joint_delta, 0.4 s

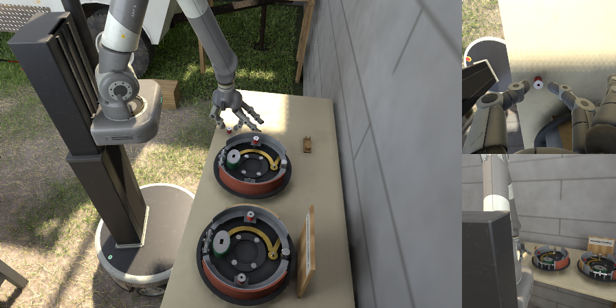R joints -21 18 -10 138 -2 25 20, 422 67 41, 5 -2 -100, 95 -30 6, 32, tips 0 -29 176, 30 124 157, 0 27 178, -30 124 157. Torso joints 770. Base. Camera 367 -839 827, 5 69 -73, 100 -7 0

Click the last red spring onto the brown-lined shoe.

R507518506501513476500501t500500500i500500500m500500500r500500500 B500500500
